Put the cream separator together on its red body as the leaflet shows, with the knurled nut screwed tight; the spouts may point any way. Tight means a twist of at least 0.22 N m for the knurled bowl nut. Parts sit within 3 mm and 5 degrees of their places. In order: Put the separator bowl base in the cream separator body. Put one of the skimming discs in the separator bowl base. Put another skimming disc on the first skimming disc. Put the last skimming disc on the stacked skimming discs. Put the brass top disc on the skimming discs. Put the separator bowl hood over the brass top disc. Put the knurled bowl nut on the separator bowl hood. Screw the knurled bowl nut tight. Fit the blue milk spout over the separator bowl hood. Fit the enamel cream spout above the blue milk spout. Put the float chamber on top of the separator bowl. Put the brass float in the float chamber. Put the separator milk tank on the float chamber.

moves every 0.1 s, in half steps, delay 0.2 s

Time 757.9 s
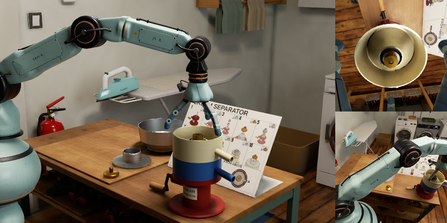C515 R523610616500600502599500511142t500405639i582548638m417548638e438535631

R442500590500488500500t500508502i488493503m509495504
R442504592500488502500t500507500i490494501m510494502
R442512590500488502500t500504500i490494500m511494501
R442520586500488502500t500504500i491495500m510494500
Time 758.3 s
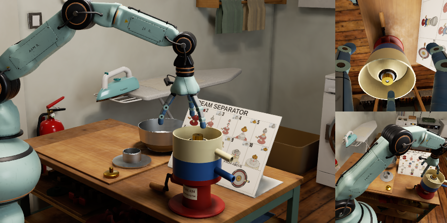C515 R512609632501600501598499519142t500420647i568539647m429541646e429521640

R444530587500488500500t500509500i491495500m510495500
R447540585500488500500t500509500i491495500m509495500
R447546581502488502500t500509500i497498500m508496500
R448552579502490502500t500508500i497498500m503498500
